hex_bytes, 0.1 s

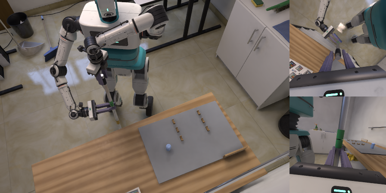R -238 1257 657, 97 0 23, 23 0 -97, 21. L -247 944 652, -1 100 1, 38 0 93, 38. Base. Camera 1309, -2 87 50, 100 3 0

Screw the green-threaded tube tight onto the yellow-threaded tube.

800800800800800800FFF800800800800800800FFF800800800
